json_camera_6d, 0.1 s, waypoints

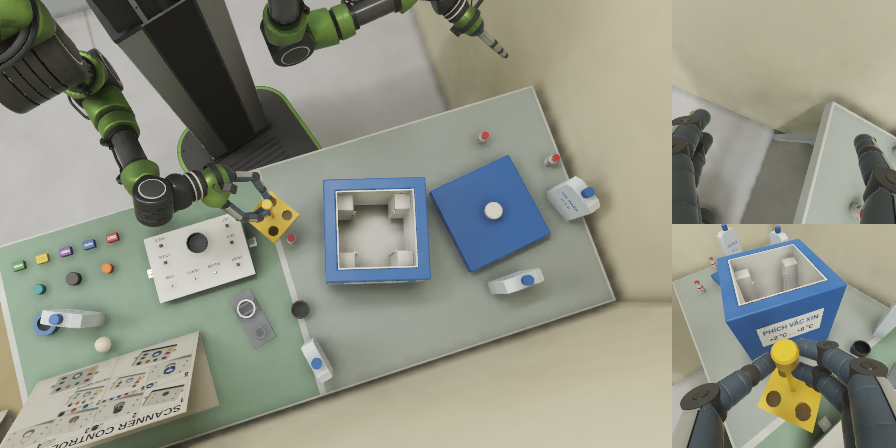R -156 -44 1113, 78 29 56, -26 96 -15, 14, tips 0 -15 144, 12 18 146, -12 13 145. L 380 -482 1319, 59 6 81, 52 73 -44, 126, tips 0 75 145, 12 -74 147, -12 -74 147. Base. Camera 1350, 1 -15 -99
{"right": {"position": [-0.156, -0.044, 1.113], "rotation": [0.577, 0.030, -0.817, -0.257, 0.955, -0.146], "gripper": 0.014, "thumb": [0.000, -0.015, 0.144], "index": [0.012, 0.018, 0.146], "middle": [-0.012, 0.013, 0.145]}, "left": {"position": [0.380, -0.482, 1.319], "rotation": [0.614, -0.679, -0.402, 0.524, 0.732, -0.436], "gripper": 0.126, "thumb": [0.000, 0.075, 0.145], "index": [0.012, -0.074, 0.147], "middle": [-0.012, -0.074, 0.147]}, "base": [0.000, 0.000, 0.000]}

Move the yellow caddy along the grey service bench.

{"right": {"position": [-0.175, -0.090, 1.186], "rotation": [0.590, -0.028, -0.807, -0.147, 0.979, -0.142], "gripper": 0.001, "thumb": [0.000, 0.003, 0.135], "index": [0.012, -0.001, 0.138], "middle": [-0.012, 0.000, 0.140]}, "left": {"position": [0.380, -0.482, 1.320], "rotation": [0.614, -0.679, -0.403, 0.523, 0.732, -0.436], "gripper": 0.126, "thumb": [0.000, 0.075, 0.145], "index": [0.012, -0.074, 0.147], "middle": [-0.012, -0.074, 0.147]}, "base": [0.000, 0.000, 0.000]}
